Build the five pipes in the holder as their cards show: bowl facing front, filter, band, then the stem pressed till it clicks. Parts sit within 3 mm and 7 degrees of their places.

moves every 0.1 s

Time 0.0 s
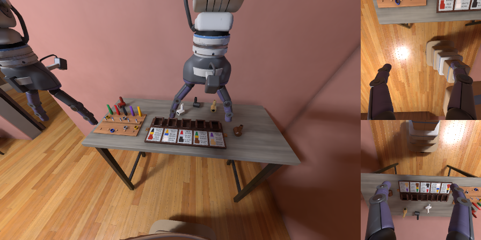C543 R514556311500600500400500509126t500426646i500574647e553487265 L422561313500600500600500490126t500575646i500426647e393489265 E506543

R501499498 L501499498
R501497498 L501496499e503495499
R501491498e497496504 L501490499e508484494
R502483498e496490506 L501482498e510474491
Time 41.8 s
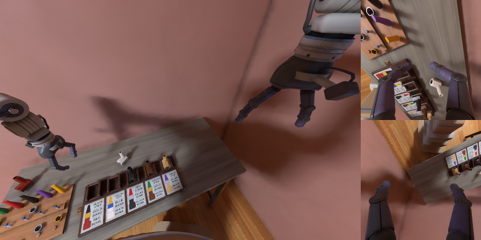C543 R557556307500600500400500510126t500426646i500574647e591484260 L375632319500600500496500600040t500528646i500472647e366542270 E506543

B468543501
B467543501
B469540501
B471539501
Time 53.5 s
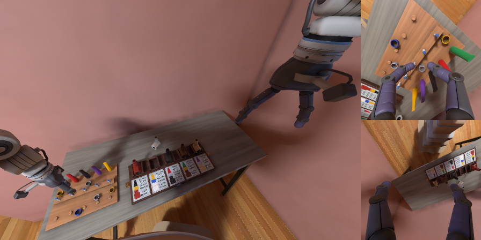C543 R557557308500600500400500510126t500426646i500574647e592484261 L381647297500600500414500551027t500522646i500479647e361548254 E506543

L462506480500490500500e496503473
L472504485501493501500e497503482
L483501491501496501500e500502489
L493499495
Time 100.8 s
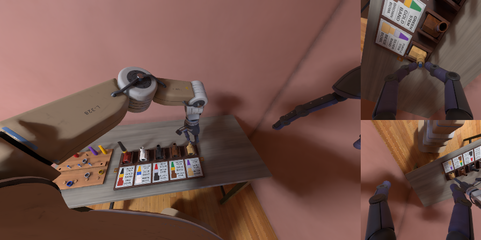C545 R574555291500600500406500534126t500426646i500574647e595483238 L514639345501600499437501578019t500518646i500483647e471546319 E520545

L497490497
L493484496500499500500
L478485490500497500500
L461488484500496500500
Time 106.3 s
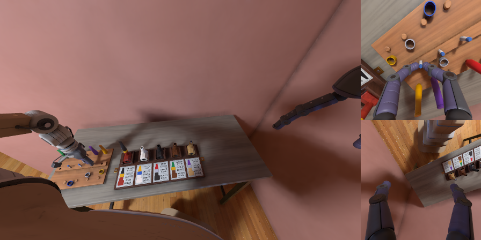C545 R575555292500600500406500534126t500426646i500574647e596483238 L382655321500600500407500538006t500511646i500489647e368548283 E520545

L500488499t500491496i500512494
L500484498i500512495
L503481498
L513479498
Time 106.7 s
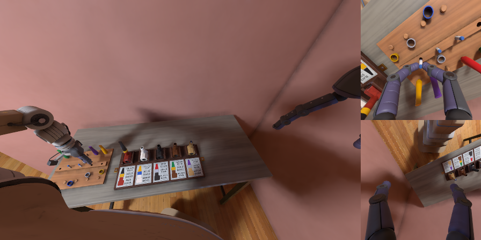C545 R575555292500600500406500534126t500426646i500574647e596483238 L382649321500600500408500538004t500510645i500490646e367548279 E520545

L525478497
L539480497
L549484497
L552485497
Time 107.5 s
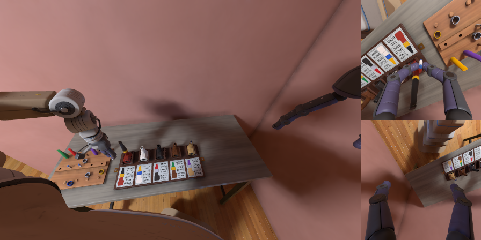C545 R575555292500600500406500534126t500426646i500574647e596483238 L418636320499600500408500539004t500510645i500490646e378544300 E520545

L552486504
L552489506500499499500
L553492508e549489535
L552496510
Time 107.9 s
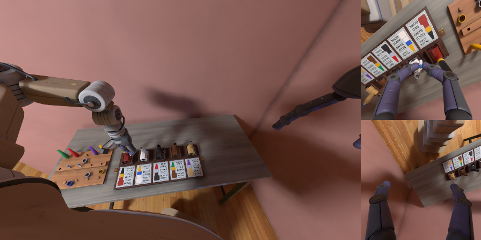C545 R575555292500600500406500534126t500426646i500574647e596483238 L443631324500600500407500538004t500510645i500490646e396540316 E520545

L553497513
L553498513
L552498514
L551499516e554492511
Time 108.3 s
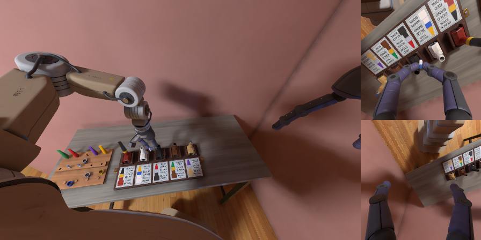C545 R574555292500600500406500534126t500426646i500574647e595483238 L463631329500600500407500538004t500510645i500490646e418539326 E520545

L551499518e554492507
L549498520e551498503
L545498519e548501499
L533498515
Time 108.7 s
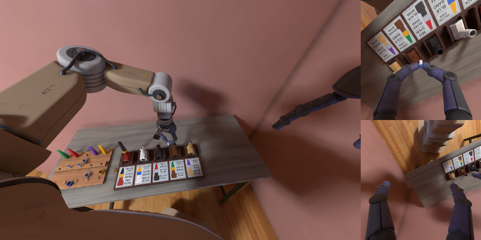C545 R574555291500600500406500534126t500426646i500574647e595483238 L487630339500600499407500538004t500510645i500490646e441536328 E520545

L521498509
L510498504
hold
L499499499
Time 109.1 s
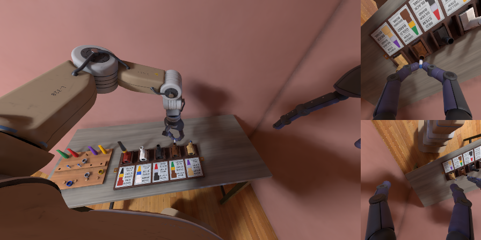C545 R574555291500600500406500534126t500426646i500574647e595483237 L493630342500600500407500538004t500510645i500490646e447537327 E520545

hold
hold
hold
L498499499
hold
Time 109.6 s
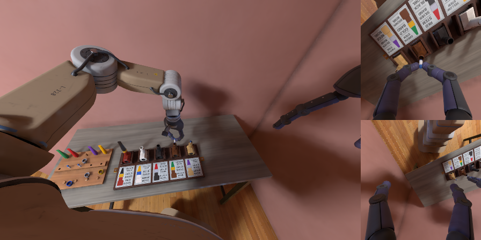C545 R574555291500600500406500534126t500426646i500574647e595483238 L493630342500600500407500538004t500510645i500490646e446537327 E520545

L498499498
hold
hold
hold
L499503499
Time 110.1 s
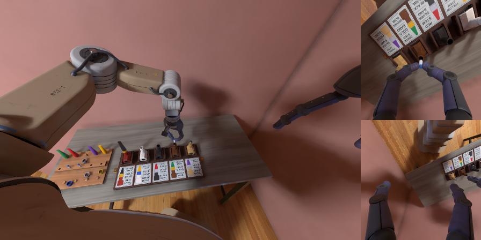C545 R574555291500600500406500534126t500426646i500574647e595483238 L493630342500600500407500538004t500510645i500490646e446537327 E520545

L499506498500500499500
L499507498
L499507499
L499509499
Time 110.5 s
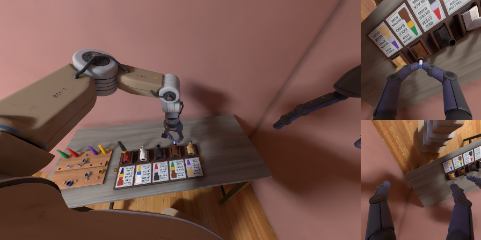C545 R574555291500600500406500534126t500426646i500574647e595483238 L492634342501600500407501538004t500510645i500490646e446539327 E520545

L499511499
L499511498
L500508498
hold
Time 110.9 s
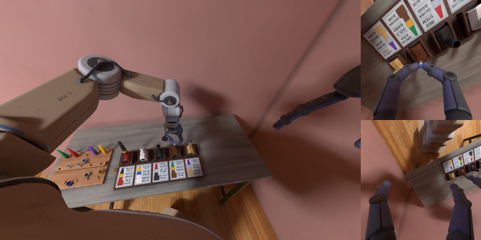C545 R574555291500600500406500534126t500426646i500574647e595483238 L492639342501600500407501538004t500510645i500490646e447542327 E520545

L499500499
hold
hold
Lt500494498i500509497
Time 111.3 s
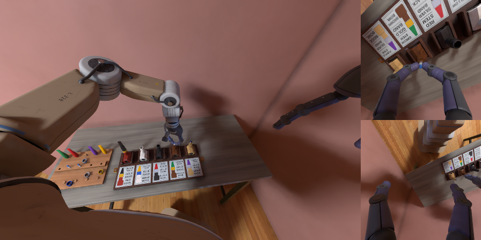C545 R574555291500600500406500534126t500426646i500574647e595483238 L492639342501600500407501538004t500510645i500490646e446543327 E520545

Lt500498499i500503499
L499498499500499500500t500501500i500499500
Lt500503500i500497500
L500497499500499500500t500505500i500495500
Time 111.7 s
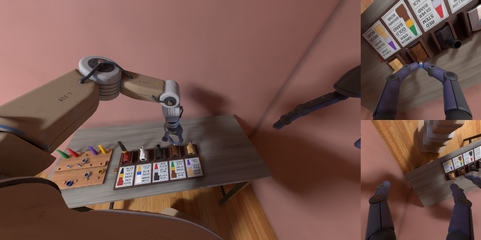C545 R574555291500600500406500534126t500426646i500574647e595483238 L492639342501600500407501537008t500512646i500488647e446543327 E520545

L500496499t500510500i500490500
L499490498i500492500
L496484497
L481484490
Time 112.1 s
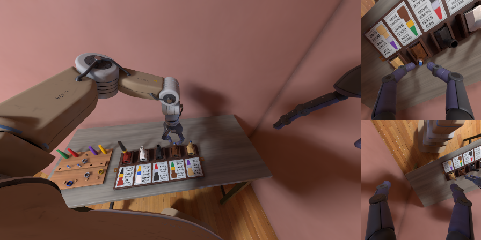C545 R574555291500600500406500534126t500426646i500574647e595483237 L492636342501600500407501536025t500521646i500480647e445540327 E520545

L463487483
L453490480
L450492480
L450494480e454493493
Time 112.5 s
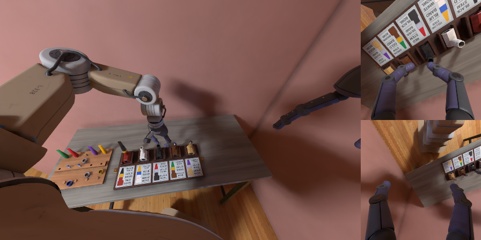C545 R574555291500600500406500534126t500426646i500574647e595483238 L474631334502600500407501536027t500522646i500479647e425537327 E520545

L450493481
L449493482
L449494483
L449494484
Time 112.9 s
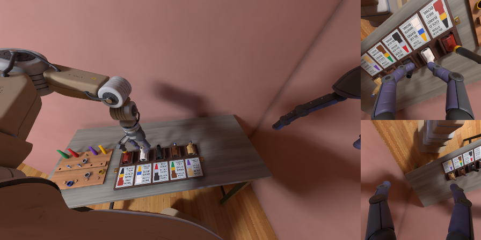C545 R574555291500600500406500534126t500426646i500574647e596483238 L451629326502600500407502536027t500522646i500479647e403536320 E520545

L450495486500500501500
L449501488
L450508490
L451512491
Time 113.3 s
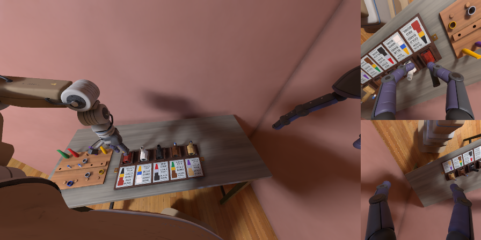C545 R574555292500600500406500534126t500426646i500574647e596483238 L429630322502600500407501536027t500522646i500479647e383540305 E520545

L450513492
L449514493500501501500
L451514494
L451513495
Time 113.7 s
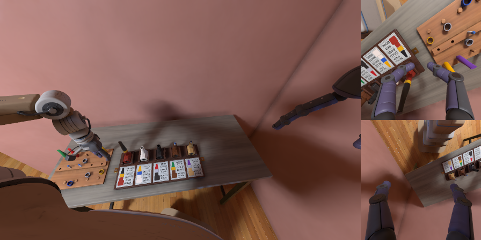C545 R575555292500600500406500534126t500426646i500574647e596483238 L410636319501600500407502537027t500522646i500479647e370546287 E520545

L450513497
L450513498
L451513499
L451512500
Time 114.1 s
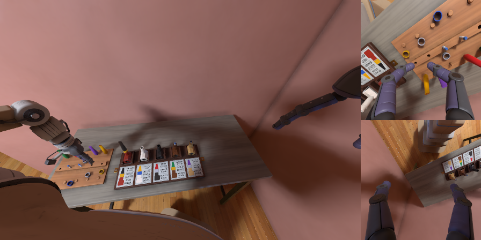C545 R575555292500600500406500534126t500426646i500574647e596483238 L385644318502600499407502537027t500522646i500479647e366548275 E520545

L455511501
L465508501501500502500
L478505500
L491501499
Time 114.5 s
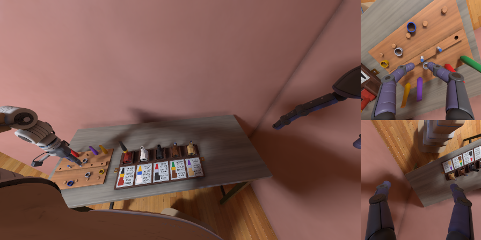C545 R575555292500600500406500534126t500426646i500574647e596483238 L370648319500600500407501537027t500522646i500479647e366548274 E520545

hold
L501498499
hold
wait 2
L502498499
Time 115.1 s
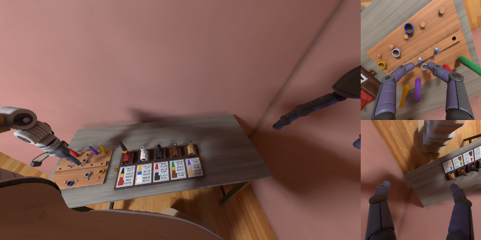C545 R575555292500600500406500534126t500426646i500574647e596483238 L368648319500600500407500537027t500522646i500479647e366548274 E520545

L503498499
hold
hold
hold
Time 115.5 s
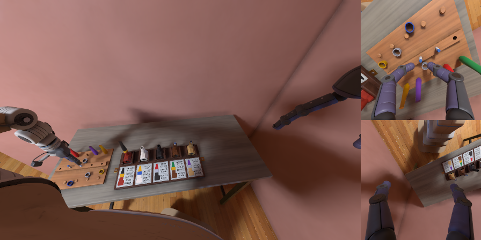C545 R575555292500600500406500534126t500426646i500574647e596483238 L369648319500600500407500537027t500522646i500479647e366548274 E520545

L501503499t500496500i500505500
L501509499
L501512499t500496500i500505500
L500512499t500496500i500505500
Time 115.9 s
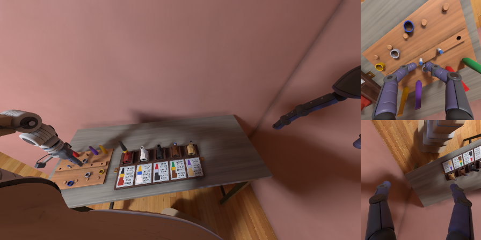C545 R575555292500600500406500534126t500426646i500574647e596483238 L369653319500600500407500537017t500517646i500484647e366548276 E520545

L500508498t500496500i500505500
L501504498t500496500i500505500
L501501499t500496500i500506500
Lt500496501i500506500
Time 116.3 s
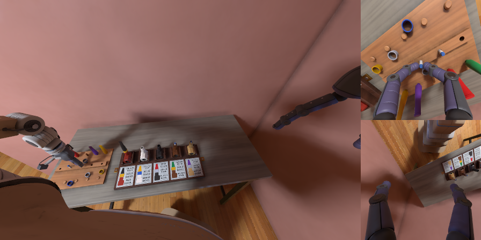C545 R575555292500600500406500534126t500426646i500574647e596483238 L369655319500600500407500537007t500512646i500489647e367548278 E520545

L501498499500499500500t500496500i500506499
L501497498t500498499i500504498
L500493498t500495497i500509495
L500488499t500492495i500513493
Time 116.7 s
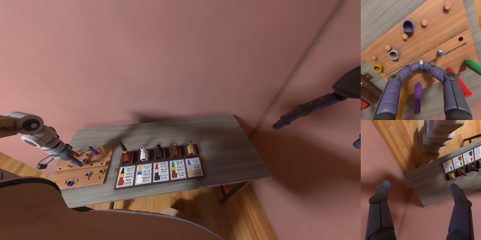C545 R575555292500600500406500534126t500426646i500574647e596483238 L369653319500600500407500536004t500512646i500491646e367548277 E520545

L501484499t500492496
L502481499t500491497i500512495
L508476498500499500500t500492497
L517473497
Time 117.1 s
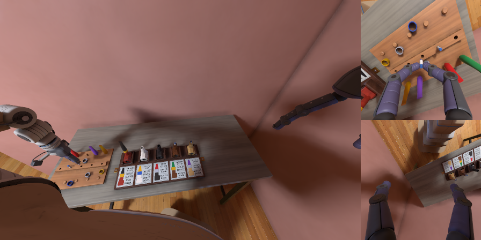C545 R575555292500600500406500534126t500426646i500574647e596483238 L371645319500600500406500535004t500511646i500491646e366547273 E520545

L532477496500498500500
L545484496500497500500
L549488497499497500500
L550489498499496499500
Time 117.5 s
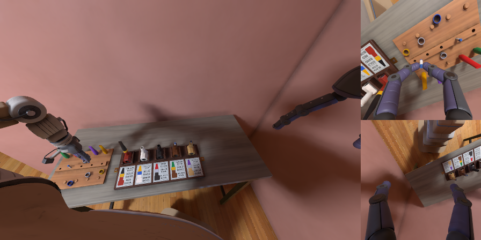C545 R575555292500600500406500534126t500426646i500574647e596483239 L387639318499600500405499532004t500511646i500491646e366547275 E520545

L551489499499496499500
L550488501500497499500
L551488503500497499500
R501499498 L550488504500496500500
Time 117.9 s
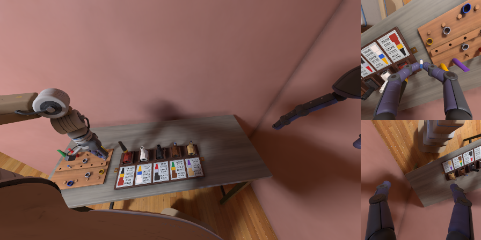C545 R575555292500600500406500534126t500426646i500574647e596483238 L412634320500600500404499527004t500511646i500491646e371546289 E520545

L551488506500496500500e527492544
L549488507499497499500e531490541
L550488509499497499500e537485541
L549490511500496499500e543483538
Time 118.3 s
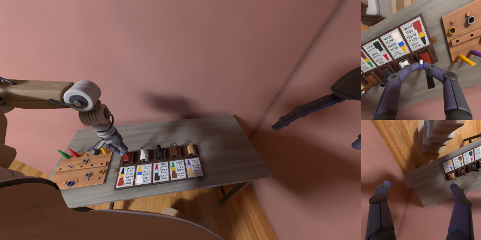C545 R575556292500600500406500534126t500426646i500574647e596484238 L433630324500600500402500522004t500511646i500491646e385542307 E520545

L549494514500496500500e544488535
L548498515500496500500e545494530
L549500517500497499500e547497526
Re500499502 L547501518500497499500
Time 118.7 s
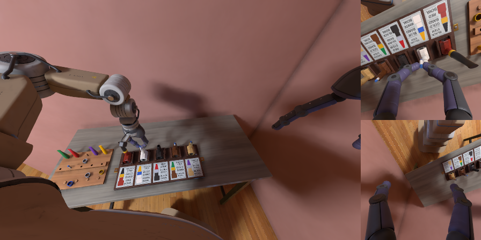C545 R574556292500600500406500534126t500426646i500574647e596484238 L454630331500600499401500516004t500511646i500491646e405538321 E520545

L545503518501497500500
L541502518501497500500
L530500513
L518501507501499499500
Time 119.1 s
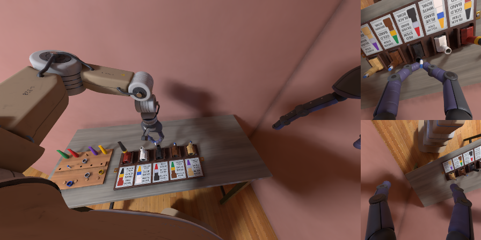C545 R574555291500600500406500534126t500426646i500574647e595483238 L470631338499600499401499513004t500511646i500491646e422539327 E520545

L508500503501499499500
hold
L500498499
hold
hold
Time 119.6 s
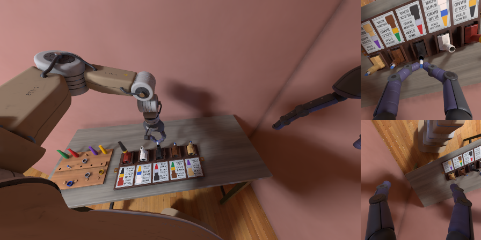C545 R574555291500600500406500534126t500426646i500574647e595483238 L471631339500600500401500512004t500511646i500491646e424539327 E520545

hold
L499499498
L498499498
hold
hold
